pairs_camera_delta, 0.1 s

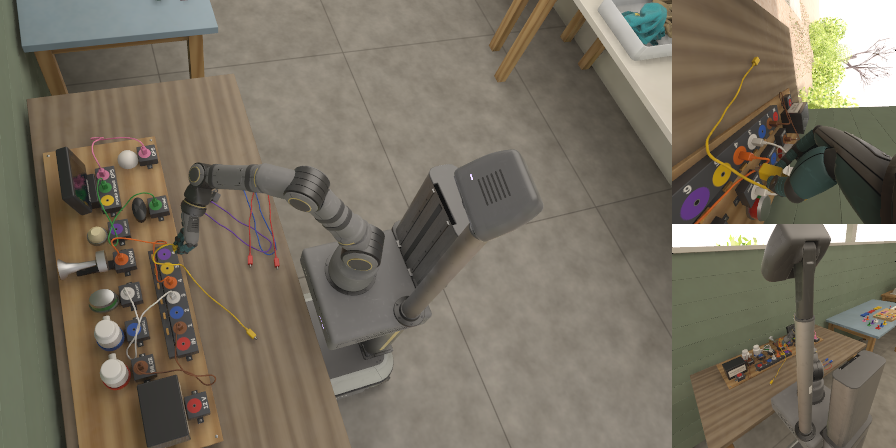R -424 63 1493, -68 49 54, 30 87 -41, 3, tips 13 28 104, 13 50 105, 5 38 53. Base. Camera 1556, 17 -46 -87

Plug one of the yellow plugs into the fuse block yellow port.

position x=-20 y=+17 z=+18 rotation rx=-0.9 ry=-5.6 rz=-0.9 grip=-3 thumb thumb_x=+2 thumb_y=+16 thumb_z=-6 index index_x=+3 index_y=-14 index_z=-5 middle middle_x=+0 middle_y=+0 middle_z=+0 | base forward=+0 left=+0 turn_left=+0.0
